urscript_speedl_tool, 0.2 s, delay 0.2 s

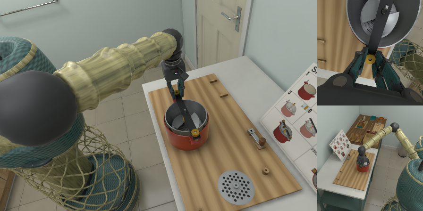R -15 573 621, 0 100 1, -98 0 -22, 23. Camera 747, -11 72 69, 99 16 0

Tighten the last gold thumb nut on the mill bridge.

speedl(in_tool([0.000, 0.000, 0.000, 0.04, 0.00, 2.07]), a=5)
rq_move(215)
